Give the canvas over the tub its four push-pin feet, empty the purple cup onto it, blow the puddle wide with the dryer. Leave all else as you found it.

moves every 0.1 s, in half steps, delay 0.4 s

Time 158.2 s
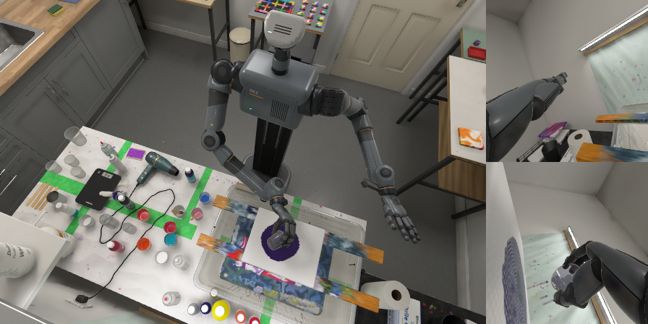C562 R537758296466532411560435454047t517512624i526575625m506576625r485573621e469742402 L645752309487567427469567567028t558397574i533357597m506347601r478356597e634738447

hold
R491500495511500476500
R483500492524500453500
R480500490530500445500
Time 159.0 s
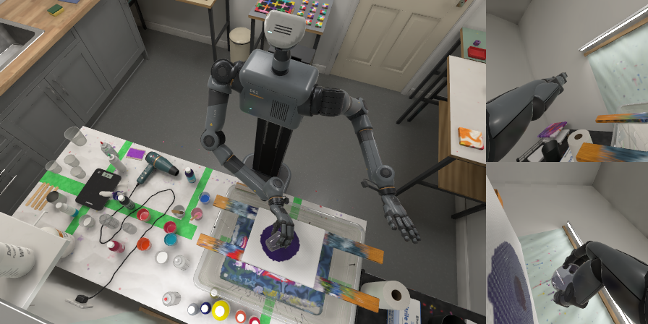C562 R536759295475548416544428446047t517512624i526575625m506576625r485573621e468745405 L646752309487567427469567567028t558397574i533357597m506347601r478356597e634738447

R482490491529500444500
R482492491527500445500
R482492491529498447500
R479494491529498447500
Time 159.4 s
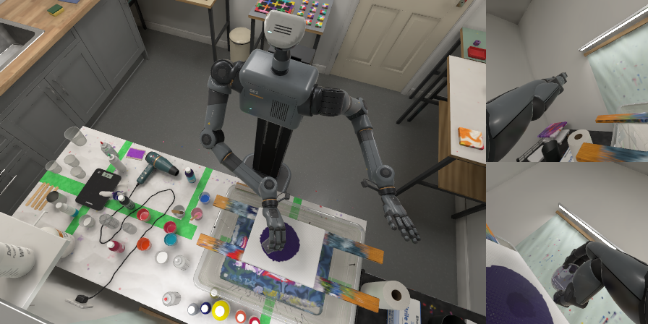C562 R533759293497569427516429432047t517512624i526575625m506576625r485573621e466747407 L645752309487567427469567567028t558397574i533357597m506347601r478356597e634738447

R479496491529500447500
R482496491530500445500e481494498
R479496494529500447500e476492499
R470494509523500454500
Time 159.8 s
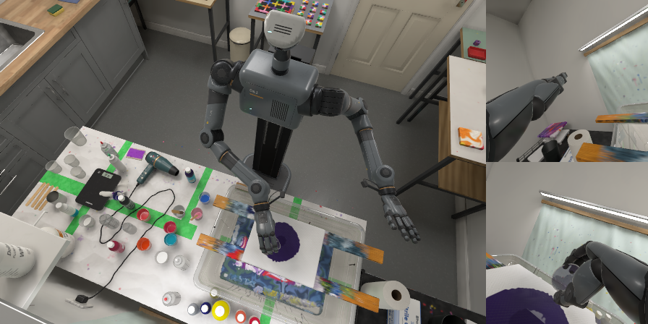C562 R530758292533577446486447416047t517512624i526575625m506576625r485573621e465748409 L646752309487567427469567567028t558397574i533357597m506347601r478356597e634738447

R458492528518502464500
R441488553511506476500
R428482573504510488500
R418478586502510494500e441518586
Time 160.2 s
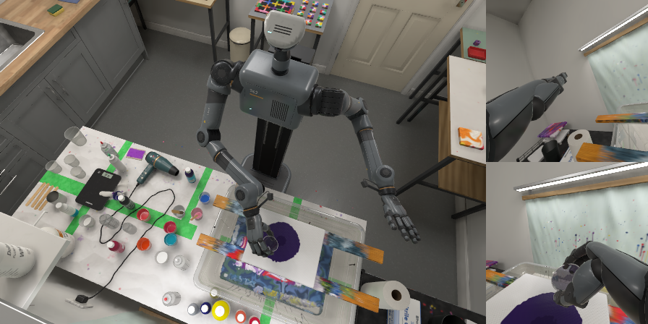C562 R526756291563567461469475408047t517512624i526575625m506576625r485573621e460747410 L646752309487567427468567567028t558397574i533357597m506347601r478356597e634738447

R416478592501510498500e436508592
R416480592500510500500e441504599
R414480590500510497500e447498603
R416480592500510497500e452488607
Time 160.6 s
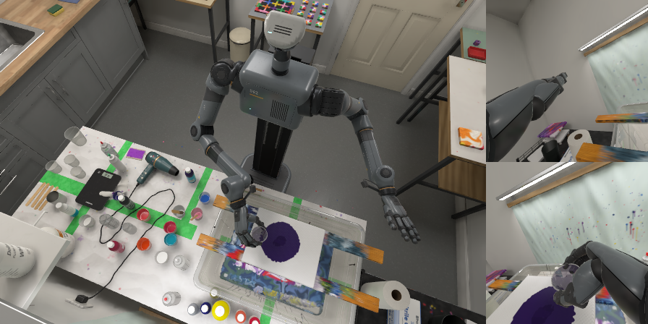C562 R514753304571558461461487409047t517512624i526575625m506576625r485573621e449752426 L645752309487567427469567567028t558397574i533357597m506347601r478356597e634738447

R416482592500512500500e457478611
R417486590500512500500e466472615
R424494588501512498500
R435518584500516497500
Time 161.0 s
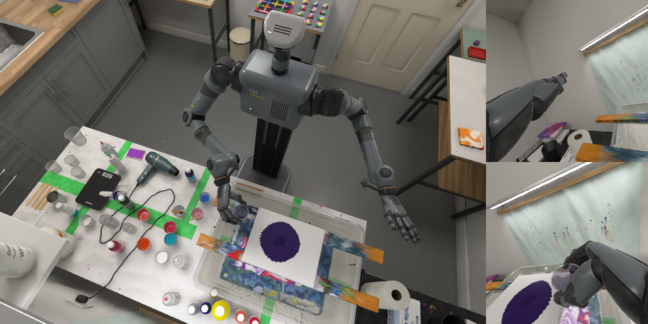C562 R497749322569557456454488412047t517512624i526575625m506576625r485573621e439752442 L645752309487567427469567567028t558397574i533357597m506347601r478356597e634738447

R445546577500520497500
R459574569501524496500
R468594567499528494500
R472604565499528494500
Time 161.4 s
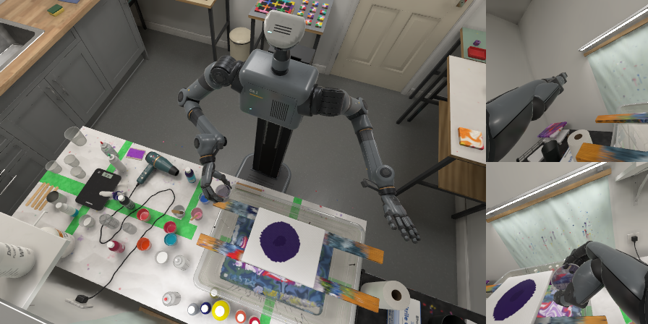C562 R480746341566557450447489416047t517512624i526575625m506576625r485573621e432747468 L645752309487567427469567567028t558397574i533357597m506347601r478356597e634738447

R475606564501528496500
R475608564501528496500
R474606563499528494500
R475606564501528493500
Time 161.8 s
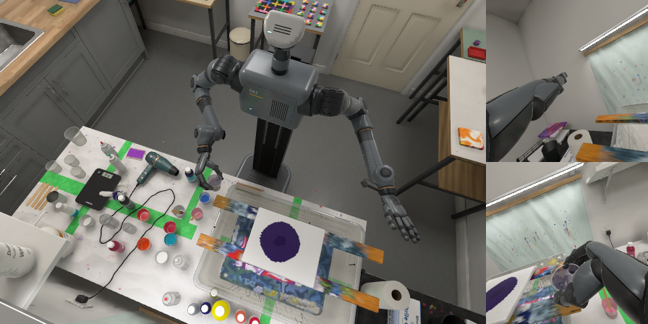C562 R470760358558554439433491427047t517512624i526575625m506576625r485573621e449749493 L645752309487567427469567567028t558397574i533357597m506347601r478356597e634738447

R475606564502528494500
R475606564501528496500
R476606563501528496500
R481602551501522496500
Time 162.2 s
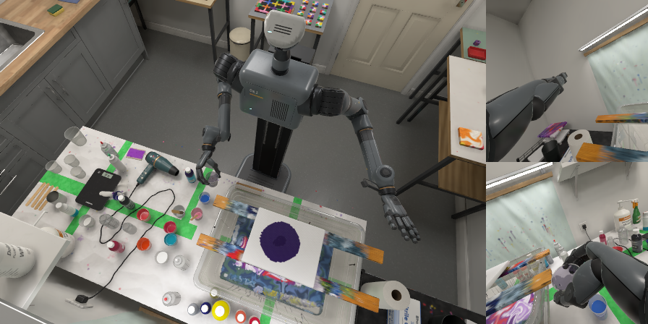C562 R464786374545551427417494444047t517512624i526575625m506576625r485573621e488748507 L645752309487567427469567567028t558397574i533357597m506347601r478356597e634738447

R485598539501516496500
R490586523501510496500
R494572511501506498500e491520475
R498556503e482518484
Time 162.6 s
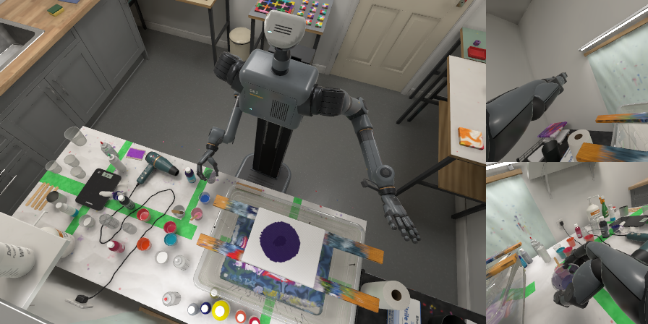C562 R460806387533550420408497461047t517512624i526575625m506576625r485573621e505747504 L646752309487567427469567567028t558397574i533357597m506347601r478356597e634738447

R500540500e483514489
R500522500
hold
hold
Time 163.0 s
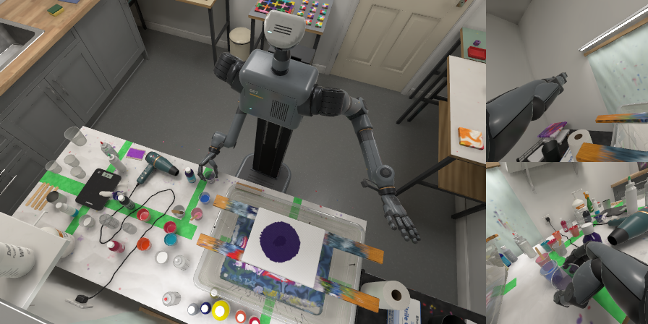C562 R457827393527549417405500469047t517512624i526575625m506576625r485573621e507752496 L645752309487567427469567567028t558397574i533357597m506347601r478356597e634738447

hold
hold
hold
Rt499514498i499492498m500494498r500498500
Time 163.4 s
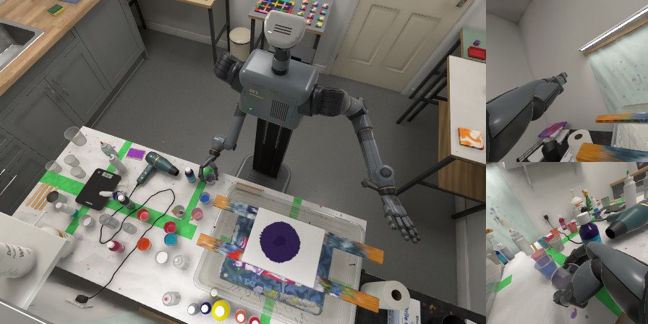C562 R457830393526550417405499469047t518512624i526575625m506576625r485573621e506753495 L646752309487567427469567567028t558397574i533357597m506347601r478356597e634738447

hold
hold
hold
hold
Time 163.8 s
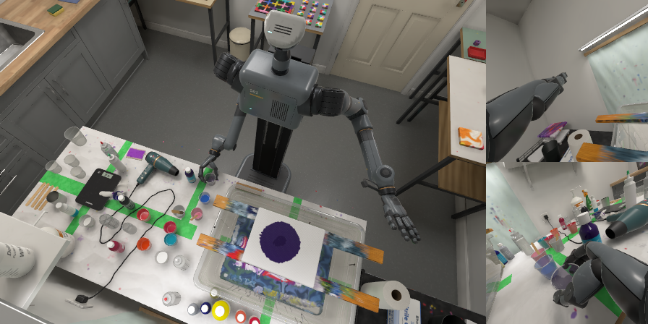C562 R457830393526550417405499469047t518512624i526575625m506576625r485573621e506753495 L646752309487567427468567567028t558397574i533357597m506347601r478356597e634738447

hold
hold
hold
hold
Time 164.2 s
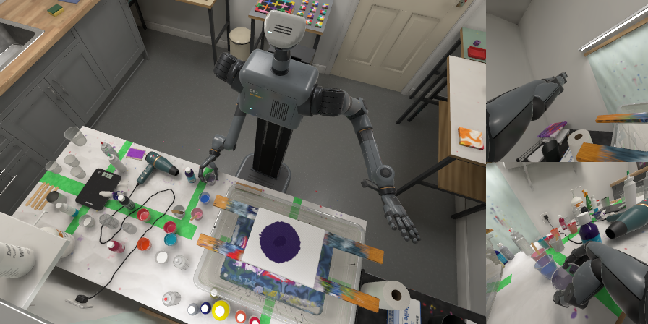C562 R457830393526550417405499469047t518512623i526574624m506576625r485573621e506753495 L646752309487567427468567567028t558397574i533357597m506347601r478356597e634738447

hold
R500502500t499511499i500495499m500496499
R500500500500500500500t500504500i500498500m500499500r500499500
R500500500t500499500i500501500m500501500r500501500
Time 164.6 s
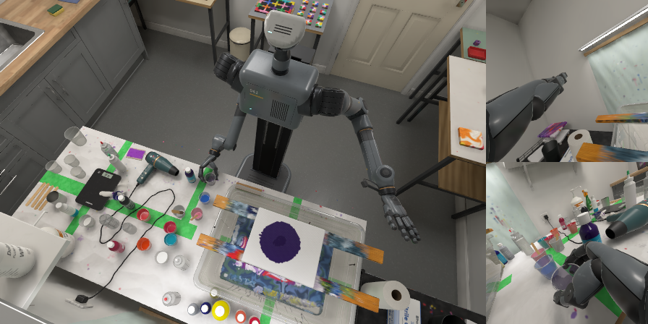C562 R457830393526550417405499469047t517512623i526574624m506576625r485573621e506753495 L646752309487567427469567567028t558397574i533357597m506347601r478356597e634738447

Rt500499500i500501500m500501500r500502500
Rt500499500i500502500m500502500r500503500
R499498504t500498500i500502500m500502500r500503500 L494500501
R493484522t500495500i501507500m500507500r499507500 L462498503501500506500
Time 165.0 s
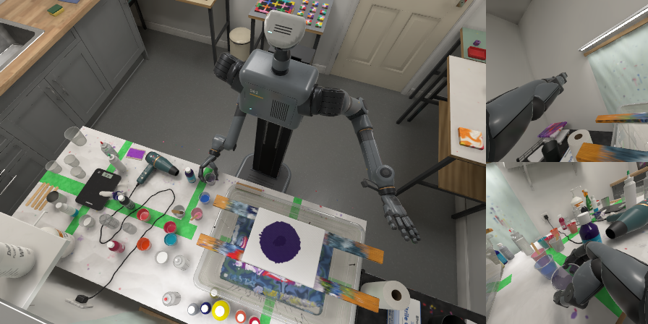C562 R457830393526550417405499469047t517512623i526575624m506576625r485573621e506753495 L646752309487567427469567567028t558397574i533357597m506347601r478356597e634738447

R487466543t500490500i501513500m500512500r499515500 L428494507501500511500
R483452551t499490500i501514500m500514500r499516500 L413492511501500511500e529456508
R484440546t499495500 L411494510503502510500e534454501
R489422534497500500500 L413496508503502512500e529462492
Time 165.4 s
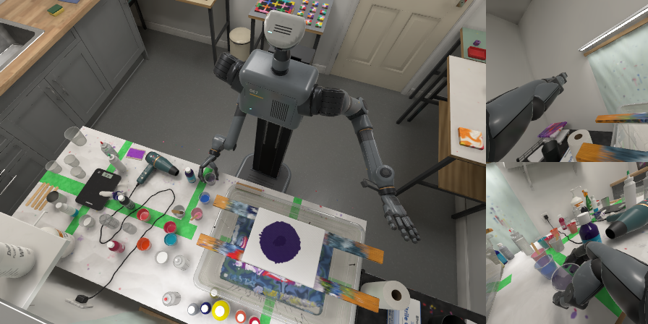C562 R457830393526550418405499469052t518509623i526577625m506578625r485575621e506752495 L645752309487567427469567567028t558397574i533357597m506347601r478356597e634738447

R492406519495498504500t500501500m500501500 L414496506503502512500e523474487
R494394501492494507500 L414496506503502512500e519484482
R498390483489492511500 L413496508504500511500e516494477
R501392466485490516500 L411494510503500510500e511504473
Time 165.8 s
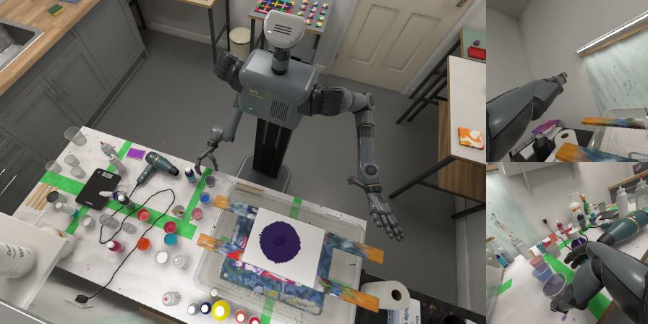C562 R454820403526550418405499469076t517499624i528591625m506592625r483591621e506745506 L627750311482567428464564568028t558397574i533357597m506347601r478356597e640730448

R501394453484490521500 L411494510501502511500e506512469
R493398447488496521500 L413494508501502511500e504518465
R480402444496504522500 L414494506503502512500e499526459
R463404443504514524500 L414494506503502512500e493534457
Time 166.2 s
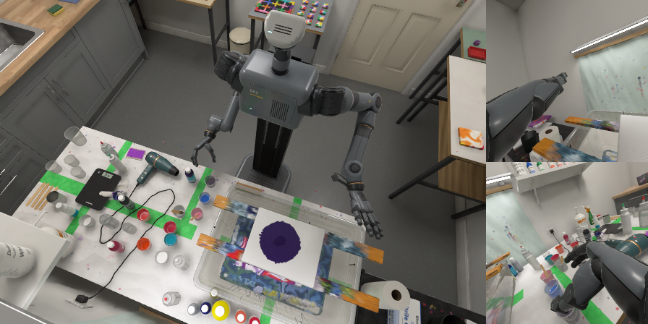C562 R453798403527547416406493466076t517500624i528592625m506593625r483593621e506736515 L608750312475566429458558569028t558397574i533357597m506347601r478356597e644726445

R452408445512524524500 L413494508503502510500e486540453
R446412445516530522500e534556415 L413494508503502510500e480546451
R446414443518532522500e492566415 L414496506503502512500e472550451
R444416441518532522500e444576419 L411494507503502512500e464552452
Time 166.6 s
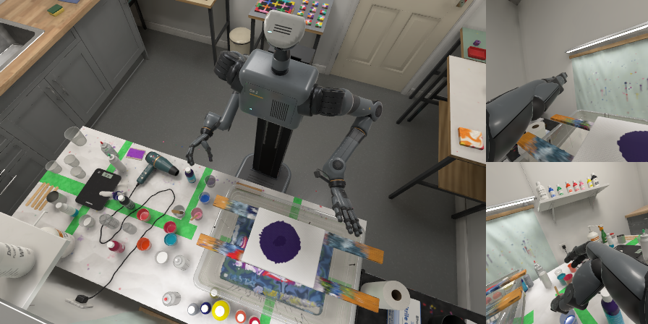C562 R451775391523545413410476464076t517500624i528592625m506593625r483593621e507737513 L589748314469564430453554570028t558397574i533357597m506347601r478356597e644731437

R446420445515530519500e411574423 L415494508503502510500e459550455
R465450467507518513500e431544452 L447496507501502506500e472530473
Re475514483
L503500502
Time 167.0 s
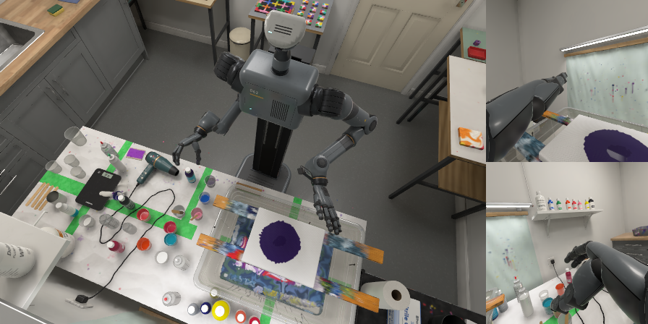C562 R438754377493558419410461480076t517500624i528592625m506593625r483593621e507754492 L567747316462562432449547572028t558397574i533357597m506347601r478356597e637744424

R506498505500500500500
hold
hold
hold
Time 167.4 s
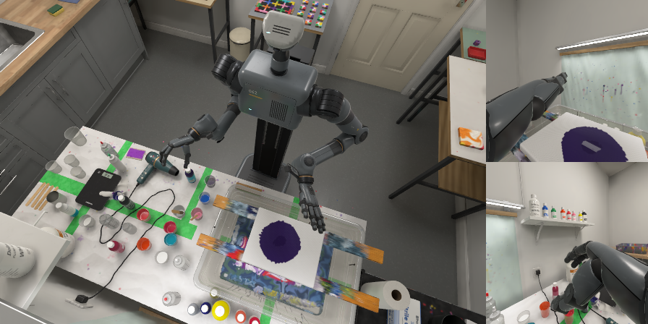C562 R430745371480561424412455487076t517500624i528592625m506593625r483593621e498760485 L557746317460562432448545572028t558397574i533357597m506347601r478356597e634748420

hold
B496500500
B484500500
B469500500
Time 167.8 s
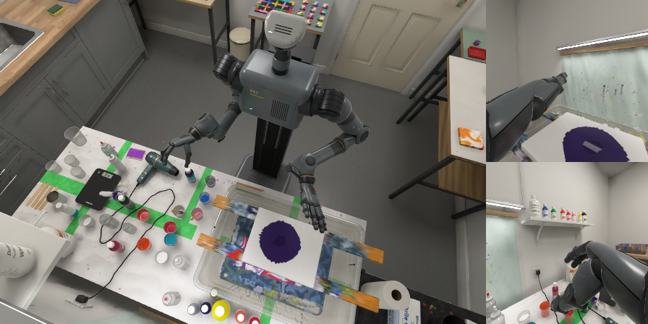C562 R431745371480561424412455487076t517500624i528592625m506593625r483593621e498760485 L558746317459561432448545572028t558397574i533357597m506347601r478356597e634748421

B456500500
B449500500
B449500500
B455500500
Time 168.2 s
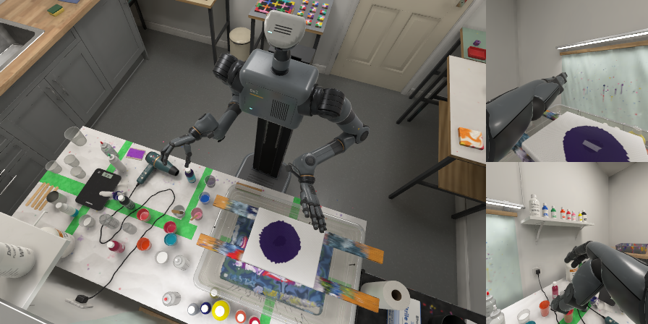C562 R432746372480562424412455487076t517500624i528592625m506593625r483593621e499760488 L558747319460562433448545573028t558397574i533357597m506347601r478356597e635748423

B467500500
B484500500
B497500497
B502500491
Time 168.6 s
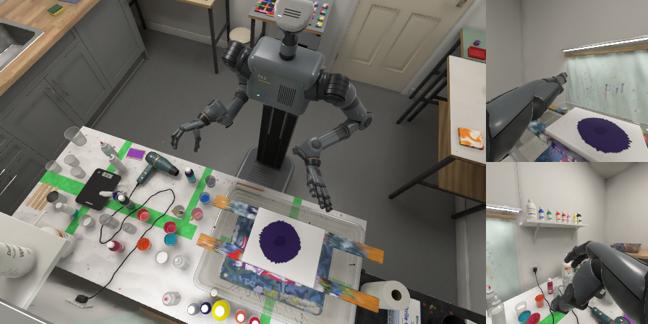C562 R442745396480561423412455487076t517500624i528592625m506593625r483593621e509760512 L568746343459561432448546572028t558397574i533357597m506347601r478356597e645748447

B501500481
B500500471
R501496508 L499496507 B500500463
B500500456
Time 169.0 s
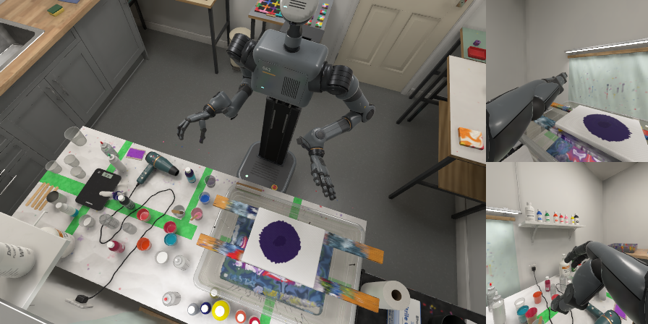C562 R444745402480561423412455487076t517500624i528592625m506593625r483593621e511760516 L571746348459561432448545572028t558397574i533357597m506347601r478356597e646748450

B500500450
R497502498 B500500443
L498500499 B500500437
B500500431
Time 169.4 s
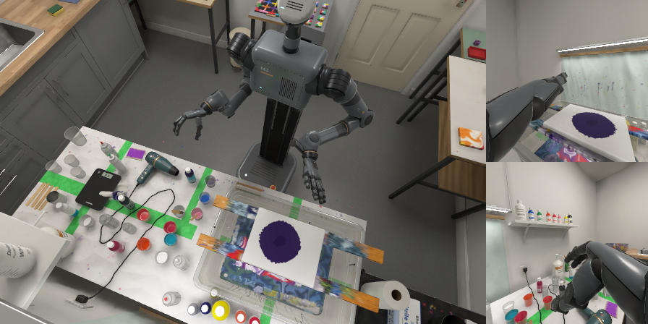C562 R438745410474561425411455494076t517500624i528592625m506593625r483593621e514760518 L560746346454561436454545576028t558397574i533357597m506347601r478356597e643748443

R500500503500502500500 L499498504 B500500427
R500500503 B500500423
B500500420
B500500418
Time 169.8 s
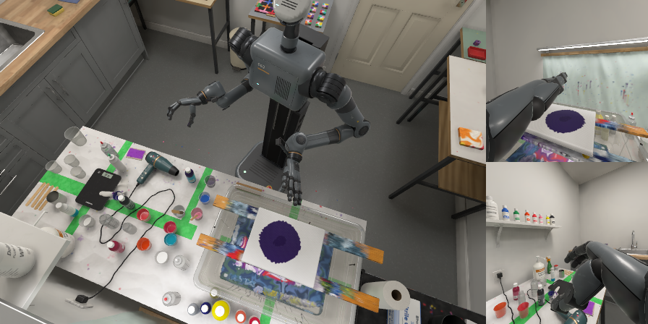C562 R427745430462561431411455509076t517500624i528592625m506593625r483593621e520760524 L536746346444561444467545583028t558397574i533357597m506347601r478356597e635748428

B500500418
B500500418
B500500419
L500500500 B500500420
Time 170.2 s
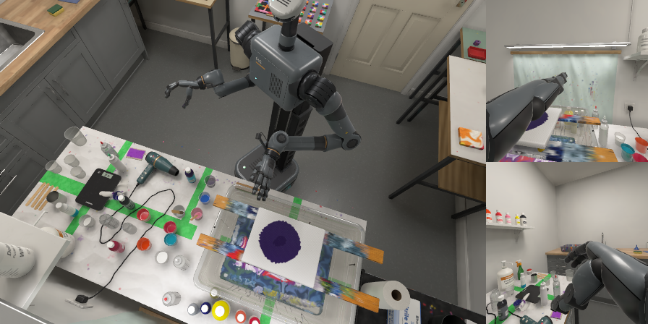C562 R419745461446561442416455530076t517500624i528592625m506593625r483593621e532760530 L506746354433561459487545588028t558397574i533357597m506347601r478356597e621748410

B500500423
B500500427
B500500433
R500500500 B500500438
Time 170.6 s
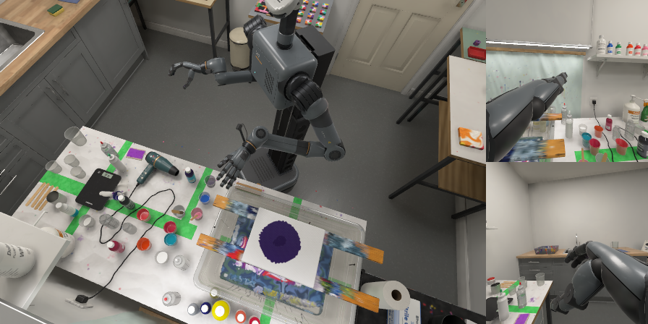C562 R418745494434561457426455550076t517500624i528592625m506593625r483593621e544760534 L476746370425561476509545589028t558397574i533357597m506347601r478356597e601748395

B500500444
L501500498 B500500451
B500500458
B500500466
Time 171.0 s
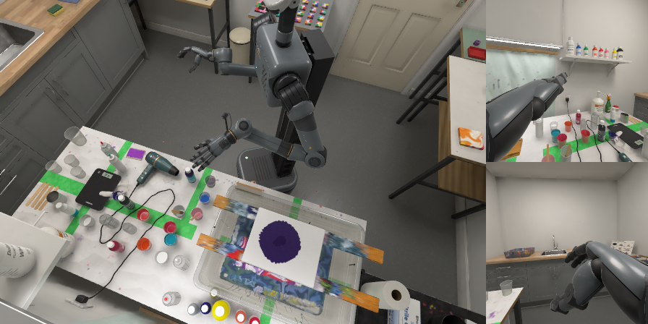C562 R424745524426561473439455565076t517500624i528592625m506593625r483593621e556760534 L453746389421561494529545584028t558397574i533357597m506347601r478356597e581748387

R500500497 B500500474
L501500498 B500500483
L502500497 B500500492
R498498499 B502500502
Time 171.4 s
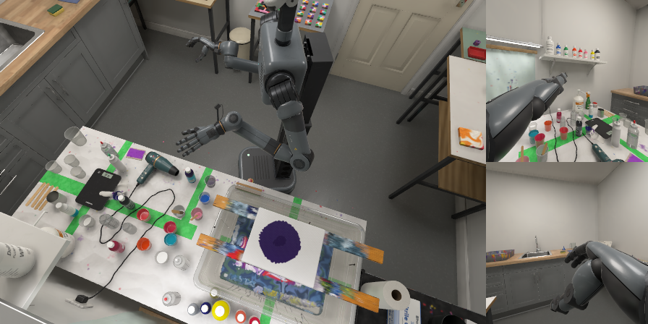C562 R432745543423561485450455574076t517500624i528592625m506593625r483593621e564760533 L440746406421561506541545579028t558397574i533357597m506347601r478356597e566748383

B507500512
R498500499500498500500 B515500525
R494502498 L496502499 B522500537
B529501547
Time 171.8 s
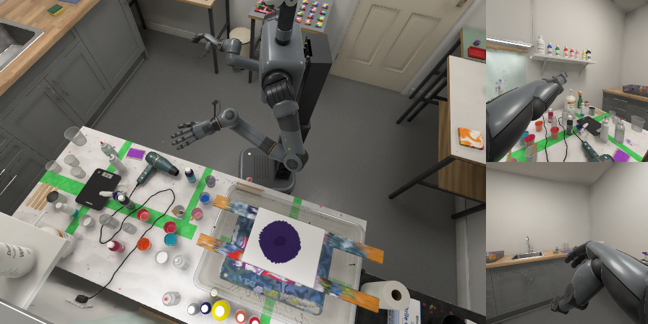C562 R436745550422561489454455577076t517500624i528592625m506593625r483593621e567760532 L436746412422561511546545576028t558397574i533357597m506347601r478356597e561748383

L495502496 B535502556
B540502563
R498500496 B543503568
B546503573
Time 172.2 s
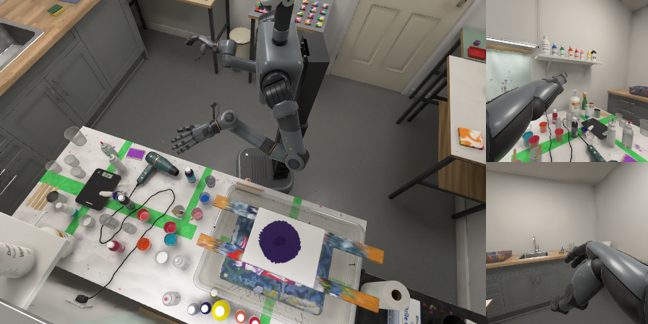C562 R423745540423561482447455572076t517500624i528592625m506593625r483593621e553760533 L435746403421561504540545580028t558397574i533357597m506347601r478356597e562748384

B548503577
B550504577
R500500497 B549504578
B547504574
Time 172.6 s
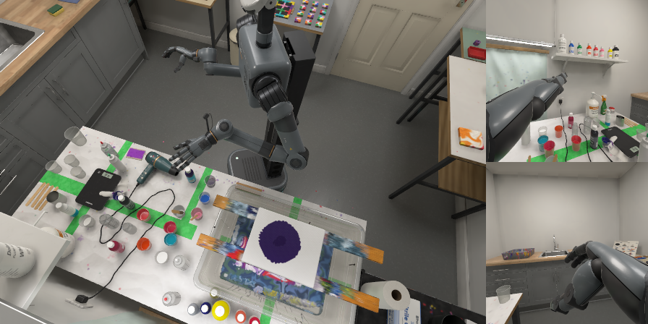C562 R396745511428561467434455560076t517500624i528592625m506593625r483593621e523760530 L435746379422561489523545586028t558397574i533357597m506347601r478356597e563748386

B545503569
B541503563
R503498502 B537502557
B532502548
